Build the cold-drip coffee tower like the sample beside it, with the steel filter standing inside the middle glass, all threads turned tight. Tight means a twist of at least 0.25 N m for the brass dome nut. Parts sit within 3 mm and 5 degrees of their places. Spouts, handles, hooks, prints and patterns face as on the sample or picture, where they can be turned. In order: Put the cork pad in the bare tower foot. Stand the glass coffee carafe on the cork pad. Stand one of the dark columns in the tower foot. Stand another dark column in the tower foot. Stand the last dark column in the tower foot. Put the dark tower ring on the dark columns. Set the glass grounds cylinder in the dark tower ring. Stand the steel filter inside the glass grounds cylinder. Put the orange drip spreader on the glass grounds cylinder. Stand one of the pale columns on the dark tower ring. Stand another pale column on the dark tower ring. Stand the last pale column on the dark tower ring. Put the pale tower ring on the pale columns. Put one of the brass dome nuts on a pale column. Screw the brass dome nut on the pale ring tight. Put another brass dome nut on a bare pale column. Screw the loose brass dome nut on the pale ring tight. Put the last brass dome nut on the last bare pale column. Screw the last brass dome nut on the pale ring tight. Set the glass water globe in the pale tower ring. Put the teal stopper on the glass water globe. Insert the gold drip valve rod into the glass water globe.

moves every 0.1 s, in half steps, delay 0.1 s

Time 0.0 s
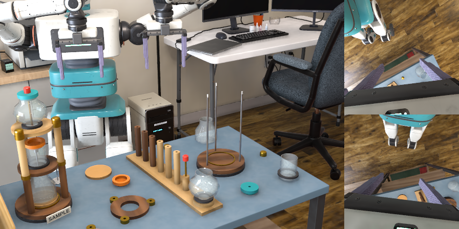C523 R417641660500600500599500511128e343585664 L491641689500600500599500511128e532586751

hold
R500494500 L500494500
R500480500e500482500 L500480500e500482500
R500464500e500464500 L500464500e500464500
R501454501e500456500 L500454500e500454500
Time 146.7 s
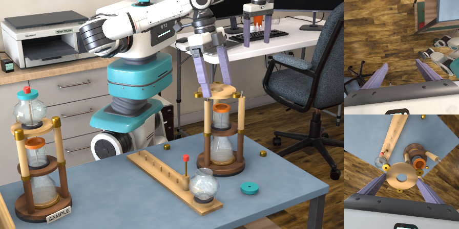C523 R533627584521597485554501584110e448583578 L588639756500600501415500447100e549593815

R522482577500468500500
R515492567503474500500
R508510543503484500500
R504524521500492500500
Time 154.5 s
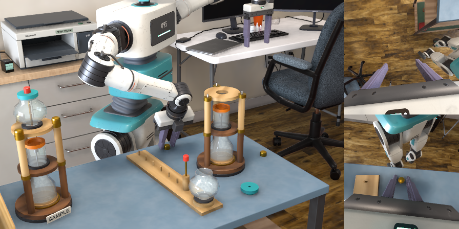C523 R491698636480588542590500544023e445607574 L588639756500600501415500447100e549593815

hold
R500498500
R500486500500500500492
R500468500
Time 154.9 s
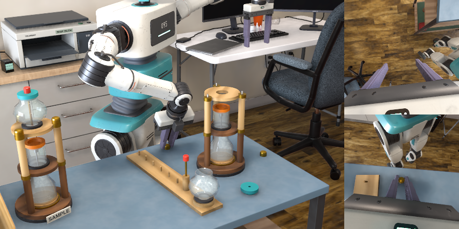C523 R491698636480588542590500544022e445606574 L589639756500600501415500447100e549593815

R501442499
R503420497
R504408493500502500500e477472503
R507400490501504501500
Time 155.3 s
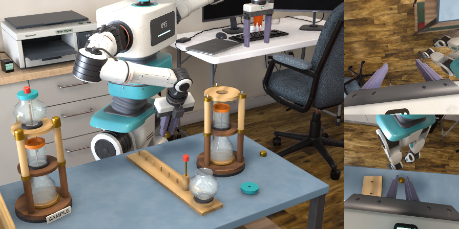C523 R492683635481589542590499543022e441603574 L589639756500600501415500447100e549593815

R511398486501506501500
R516400482501506501500
R520402475501508501500
R524404471500512503500
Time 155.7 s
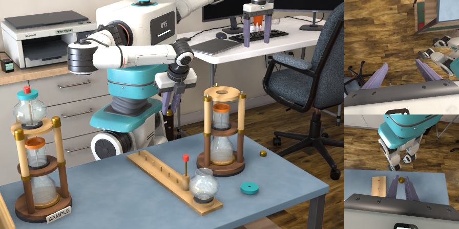C523 R495661631483588543592499539022e437598575 L588639756500600501415500447100e549593815

R530408465500514500500e508468506
R534412458500514500500e510468504
R540418449500516500500
R546426444500520500500
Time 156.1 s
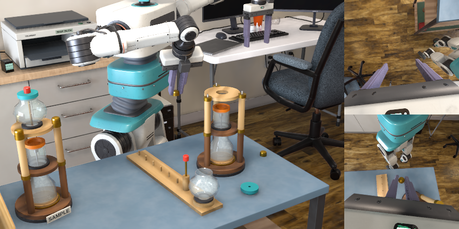C523 R502641623487588545596499529022e437592576 L588639756500600501415500447100e549593815

R550434437500522500500
R554444433500524500500
R560458427499526501500
R562472423499528501500e538478507
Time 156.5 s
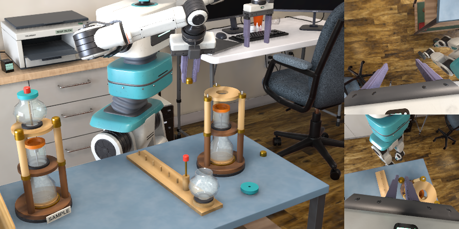C523 R513627609495588547599500512022e443588577 L588639756500600501415500447100e549593815

R556496428499526499500e531486506
R547516440499522499500e525498503
R530528462499514499500e514502500
R513530485e503508497
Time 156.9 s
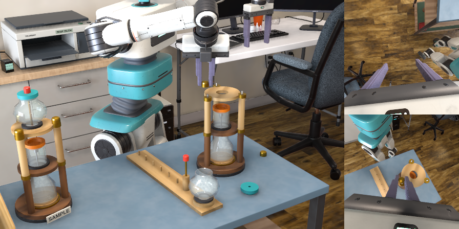C523 R524626594503588548600500494022e451585578 L588639756500600501415500447100e549593815

R503520497
hold
hold
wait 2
R500502500
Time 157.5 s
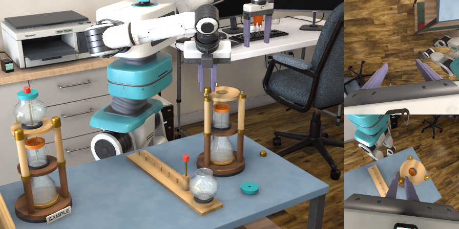C523 R525630593504588547600499493022e451586577 L589639756500600501415500447100e549593815

R501502499
R501504499
R500506500
R500510500
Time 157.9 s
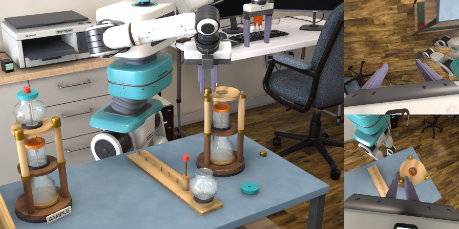C523 R525630593504588547600499493022e451586577 L589639756500600501415500447100e549593815

R499512499
R500510500
R500508500
hold
